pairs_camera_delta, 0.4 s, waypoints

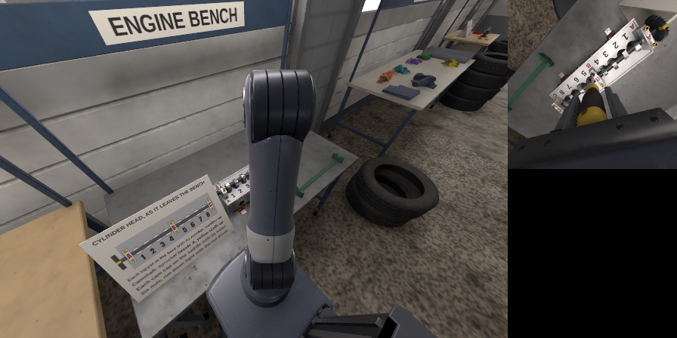R 21 -110 708, 0 67 74, -96 20 -18, 45. Base. Head -40 48. Camera 778, 0 -67 -74

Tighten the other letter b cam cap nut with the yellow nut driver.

position x=-1 y=-1 z=+0 rotation rx=+0.0 ry=-20.8 rz=-23.2 | base forward=+0 left=+0 turn_left=+0.0 | head pan=+0.2 tilt=+0.0
